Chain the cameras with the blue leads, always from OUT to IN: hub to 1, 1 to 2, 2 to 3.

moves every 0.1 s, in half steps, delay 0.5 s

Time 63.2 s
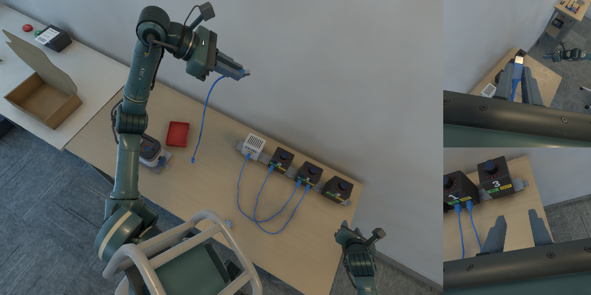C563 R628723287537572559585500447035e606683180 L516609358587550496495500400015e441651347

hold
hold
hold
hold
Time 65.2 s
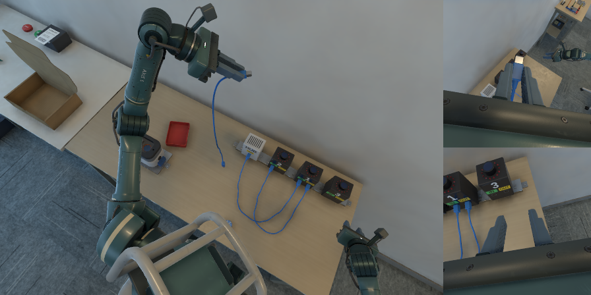C563 R628723287537572559585500447035e607683180 L516610357587550496496500400015e441651347

hold
hold
hold
hold
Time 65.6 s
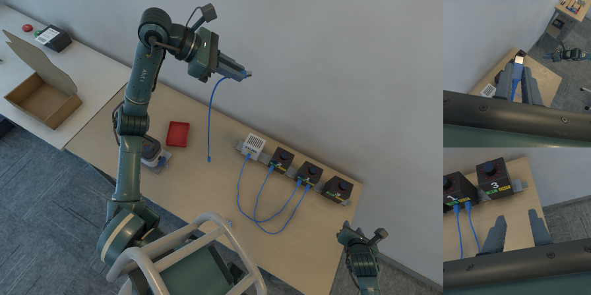C563 R628723287537572559585500447035e607683180 L516610357587550496496500400015e441651347

hold
hold
hold
hold
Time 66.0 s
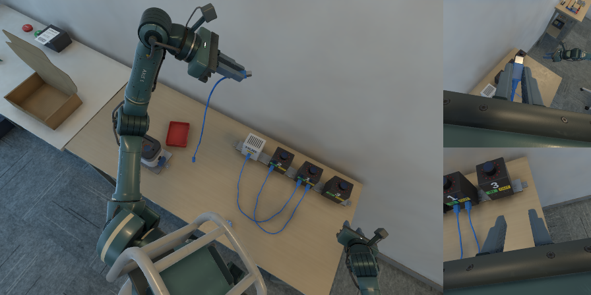C563 R628723287537572559585500447035e607683180 L516610357587550496496500400015e441651347

hold
hold
hold
hold
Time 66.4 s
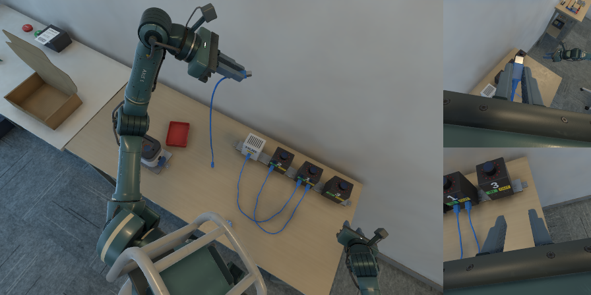C563 R628723287537572559585500447035e607683180 L516610357587550496496500400015e441651347

hold
hold
hold
hold
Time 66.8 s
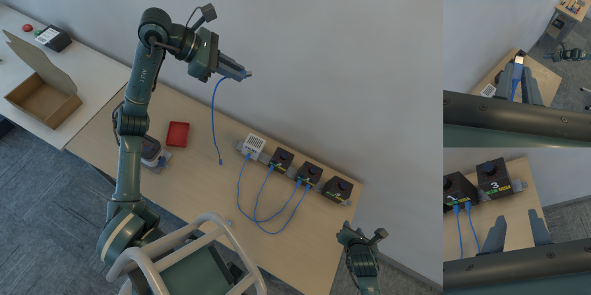C563 R628723287537572559585500447035e607683180 L516610357587550496496500400015e441651347

hold
L512514491500494500500
L527532478499490502500
L541548468499484504500
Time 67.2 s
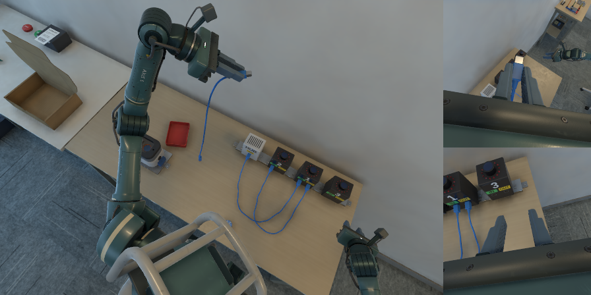C563 R628723287537572559585500447035e607683180 L516610357587550496496500400015e441651347

L550556462499480504500
L555564457497478505500
L558568454497476505500
L560570451498476507500
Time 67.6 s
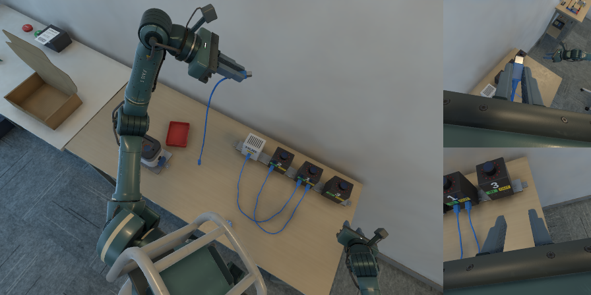C563 R628723287537572559585500447035e607683180 L518612356587550498498500400015e441654348

L562572451498476507500
L560570453497474505500
L560570451499474504500
L560570451500476506500
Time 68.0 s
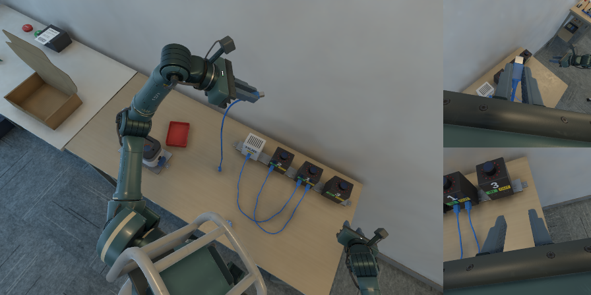C563 R628723287537572559585500447035e607683180 L529624348584553510514498401015e442658349

L560570451498476507500
L558572454497474505500
L556574454497474505500
L553580457497476505500
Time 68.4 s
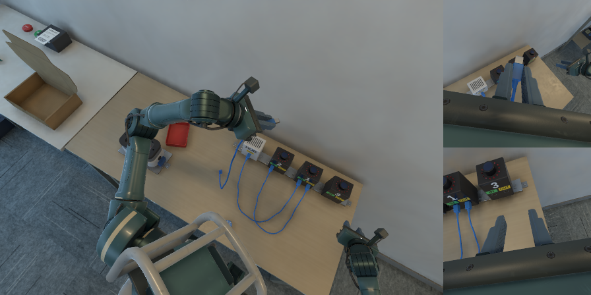C563 R628723287537572559585500447035e607683180 L542639338578557525532498405015e450658349

L549584465497476505500
L544590472497476505500
L540594477497476505500
L533600483497478505500
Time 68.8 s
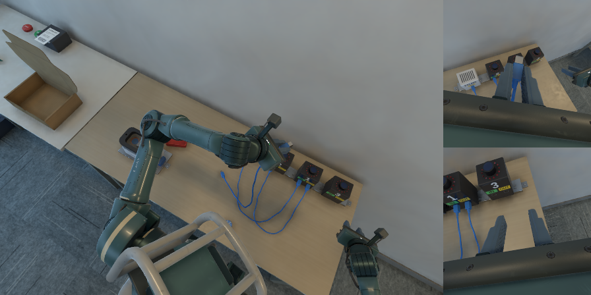C563 R628723287537572559585500447035e607683180 L553653329571560537547498412015e461657346

L527602491497480505500
L519604501497482505500
L512606507497484505500
L506606515497486503500
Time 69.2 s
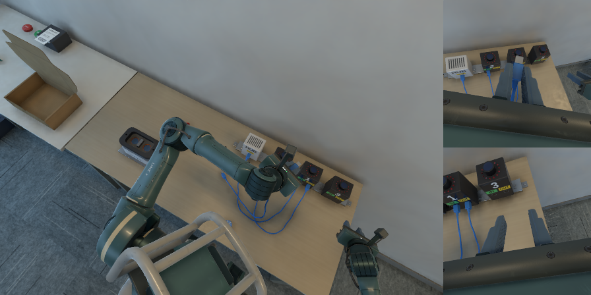C563 R628723287537572559585500447035e607683180 L565673320560564549564499423015e479661339

L501606520497486503500
L496604526497488503500
L494604526497488503500
L493604529496488501500
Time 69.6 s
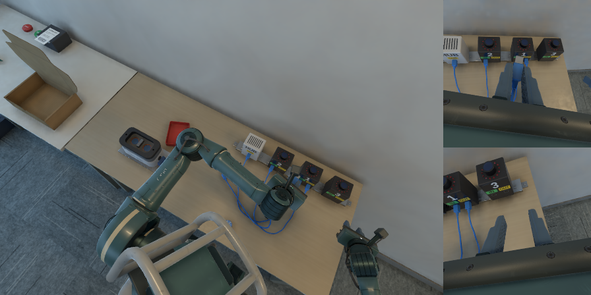C563 R628723287537572559585500447035e607683180 L570695319549567556575500434015e487670336

L493604529496488501500
L494604531497490503500
L494600533497490503500
L501586537497492503500
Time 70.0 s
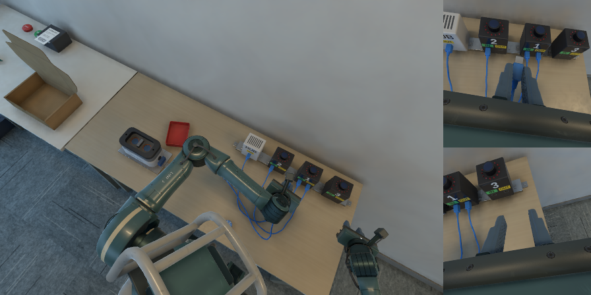C563 R628723287537572559585500447035e607683180 L571718324542569559581500441015e488682337

L510570539498494501500
L516548537
L514528531
L509510520
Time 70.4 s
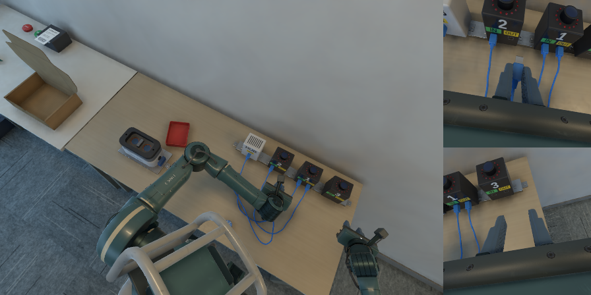C563 R628723287537572559585500447035e607683180 L569740331536571560586500449015e486693337

hold
hold
L499500498
L500500500
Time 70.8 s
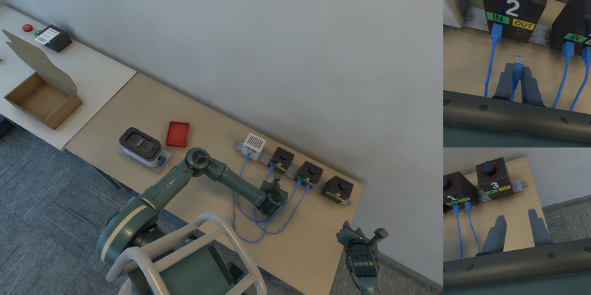C563 R628723287537572559585500447035e607683180 L572754339533572561588500452015e487699336

L504502507
L506502515
L509502520
L511502526
L510502524
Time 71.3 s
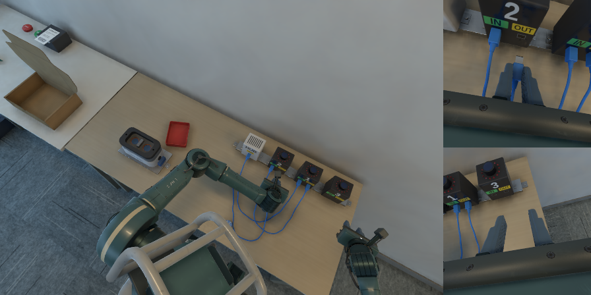C563 R628723287537572559585500447035e607683180 L572754340533572561588500452015e487699336

L509500520500498500500
L509500518
L510500516500500500500
L510500516
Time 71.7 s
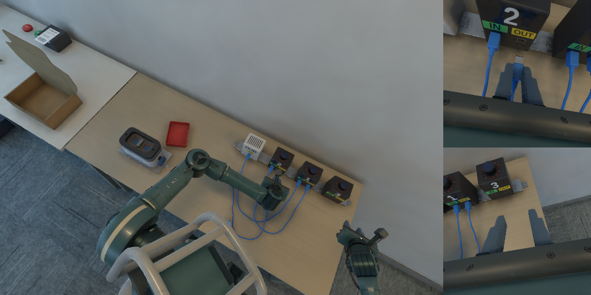C563 R628723287537572559585500447035e607683180 L573755343533572561588500452015e487699335

L508498514
L505498511
hold
hold
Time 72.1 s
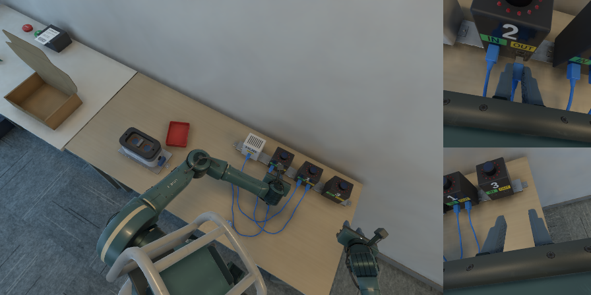C563 R628723287537572559585500447035e607683180 L576755348533572561588500453015e488699335

hold
L509498518
L514498529
L517498533
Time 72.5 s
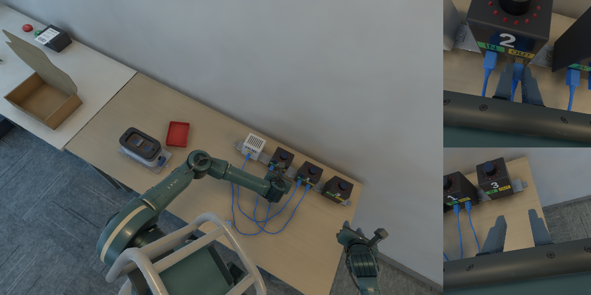C563 R628723287537572559585500447035e607683180 L577755350533573560588500452015e488699334

L518500539
L518500537
L514498529
L509500518
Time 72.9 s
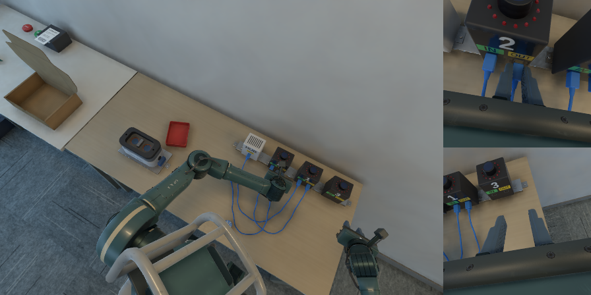C563 R628723287537572559585500447035e607683180 L577755351532573560588500453015e489699334

L502500506
L498500501
L497498497
hold
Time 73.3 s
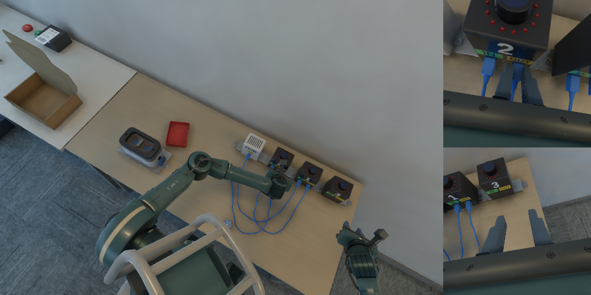C563 R628722287537572559585500447035e606683180 L578755352532574559588501452015e489699333

L497498497
hold
hold
L500498500500500500500
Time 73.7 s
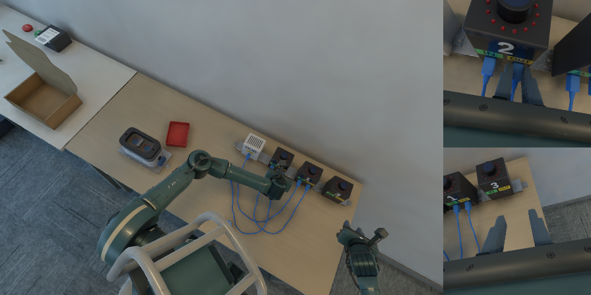C563 R628723287537572559585500447035e607683180 L578755352533573560588500452015e488699334

hold
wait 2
L500500500
hold
hold
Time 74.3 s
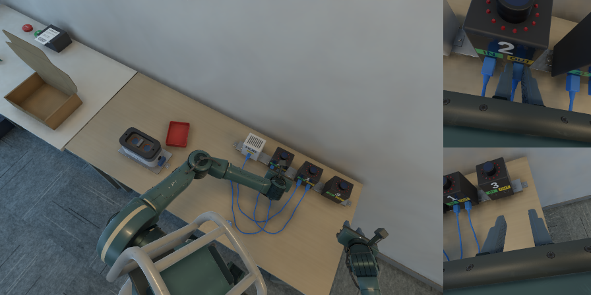C563 R628723287537572559585500447035e607683180 L578755352533572560588500452015e488699334

hold
R480500509500498500500 L500500500500500500510
R456502522500494500500 L499498498500500500517
R434504534500490500500 L490484486
R421506539498490501500 L480466470
R410506544498488501500 L467448467
R404510546500486500500 L454436475500498500504
R401514549500486500500 L436432492
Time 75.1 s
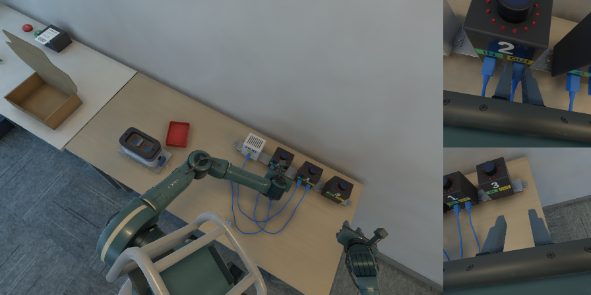C563 R625723288536572559585500448035e607683182 L578755352533572561588500452025e488699334

R401516549498486501500e516512585 L420436504501500502500
R401518549498486501500e510508594 L408446514501504502500
R403520548500486500500 L403460515500506500500
R403526546500488500500 L399474516500506500500
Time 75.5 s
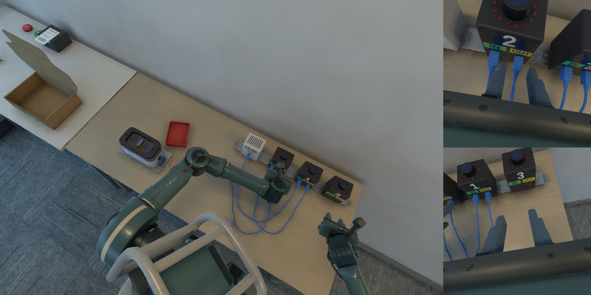C563 R611724296532573561589500454035e610684189 L574749347533572561588500452032e486696337

R403530546498488501500 L394480515500506500500
R405532548498486501500e485524599 L392486516500508500500e386484524
R407534547498486501500e478522597 L392492516500510500500
R406536545498488501500e471528594 L394494515501510502500
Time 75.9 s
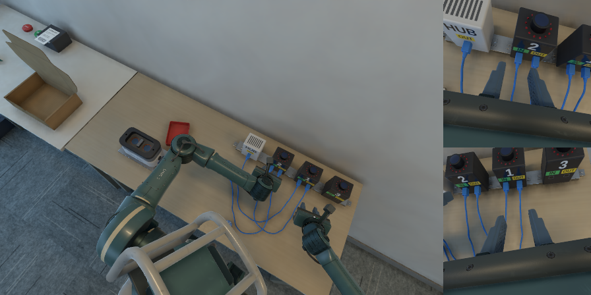C563 R590727306525573563593500464035e614687207 L558735346534572561587500451036e473689346

R406540545499488502500e463534588 L394494515501508502500
R408542545501486502500e457532582 L394494515498508501500
R410544544500486500500 L396494515498510501500
R410546542500488500500 L406496512500508500500
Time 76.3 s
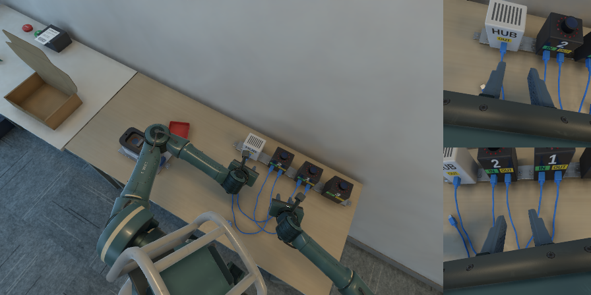C563 R566734318518574565597499474035e611693233 L533730350538571559584500446036e443685353

R412546542498488501500 L418496511500506500500
R421544537498488501500 L436496508500506500500
R431538535500490500500e452522546 L454496506
R445532527501492502500e461516533 L476500502500502500500
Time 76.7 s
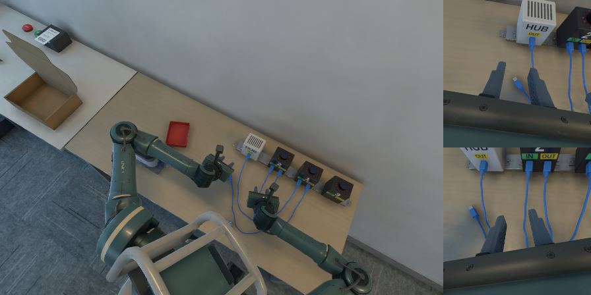C563 R547743327511574566599500483035e601700252 L511729353542572556580500440036e415684349

R461522518 L492500502
R480512509
R494504502500498500500
hold
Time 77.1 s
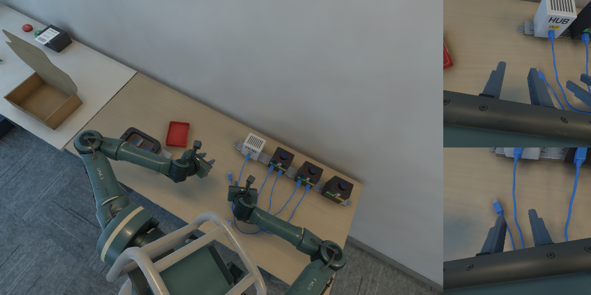C563 R529753335506575566600499492035e589707264 L495728355545571554577500436036e395683339

hold
R501508510
R501518520500498500500
R499526529500496500500
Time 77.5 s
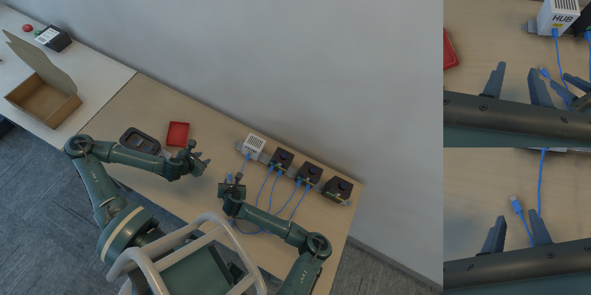C563 R522757339504575566600500495035e585709267 L493728355545571553576500436036e394683338

R500530533500496500500
R502534531500496500500
R500534525500496500500
R500530515
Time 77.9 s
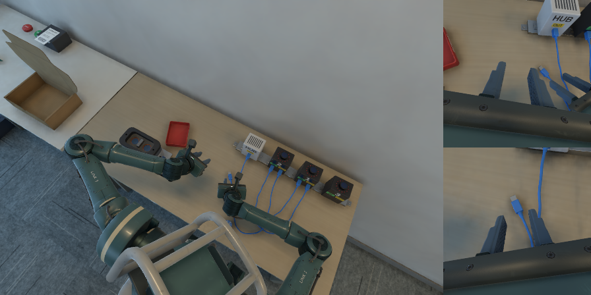C563 R522758340503575566600500495035e585710267 L493728355545571554577500436036e394683338

R500522506
R501512502
hold
hold
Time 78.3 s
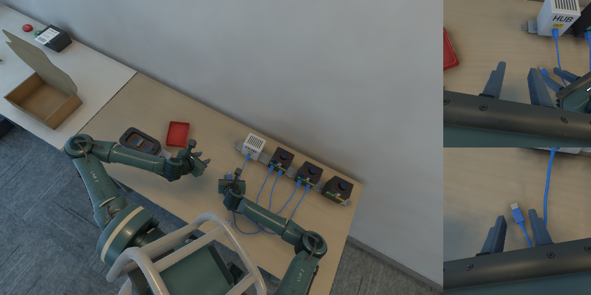C563 R522765346501575566600500499035e582712268 L493728355545571554577500436036e394683338

R500502500500500500464
hold
hold
hold
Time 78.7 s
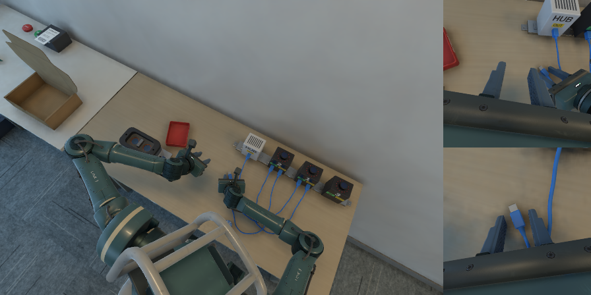C563 R522768348501575566600500499035e581714268 L493728355545571554577500436036e394683338

hold
hold
hold
hold
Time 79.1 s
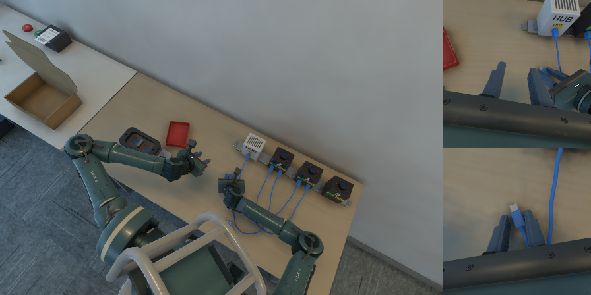C563 R522768348500575566600500499016e581714268 L493728355545571554577500436036e394683338

R503480495
R506456492e515472502
R527440493500504500500e528460497
R555440496500506500500
R581450501500510500500
R599462505500512500500 L500500500
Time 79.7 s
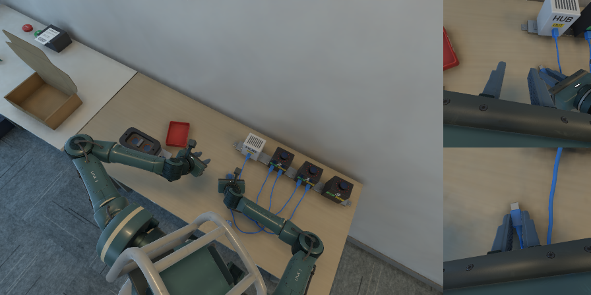C563 R522767347501575566600500499014e582713268 L493728355545571554577500436036e394683338

R606470501500514500500
R609470496500514500500
R609476488500514500500e545472449
R609480482500516500500e544470445
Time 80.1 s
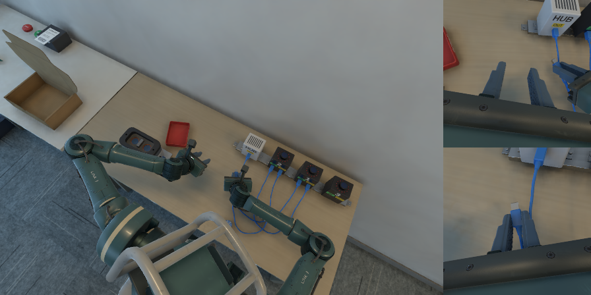C563 R533755347504575566600500495014e589705265 L493728355545571554577500436036e394683338

R608484472500516500500
R607488466500516500500
R607492459500516500500
R603498452500514500500
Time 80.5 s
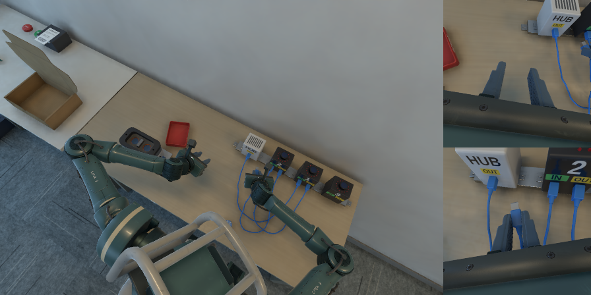C563 R556749346510575565599500484014e600700255 L493728355545571554577500436036e394683338

R597502446500514500500e526484425
R596504442499516498500
R590508435499516498500
R586514428500514500500
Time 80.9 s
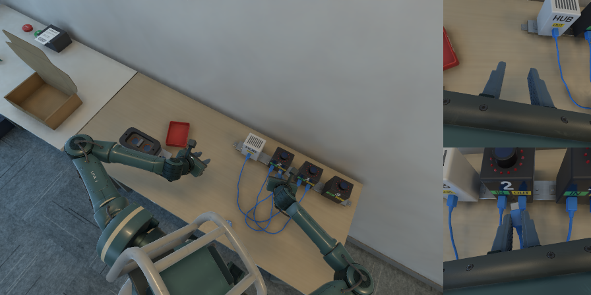C563 R579746339518575564596500473014e608697241 L493728355545571554577500436036e394683338

R582518425500512500500
R576520426500512500500
R573526446500512500500e500492444
R567530470500510500500
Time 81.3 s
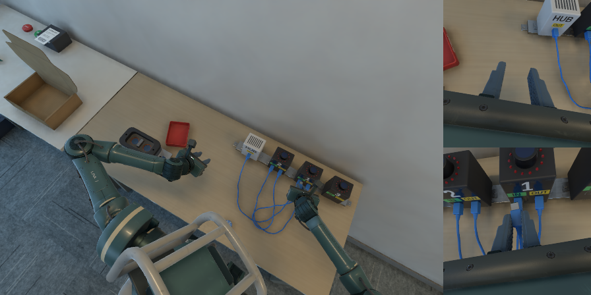C563 R599747326525575561593500462014e612694224 L493728355545571554577500436036e394683338

R549528499
R529524517498502501500
R511512518
R503504510
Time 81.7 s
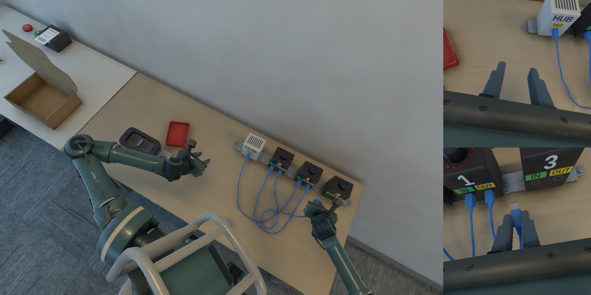C563 R616752312530575559589500454014e613693208 L493728355545571554577500436036e394683338

hold
hold
R504504507
R508506514502502499500
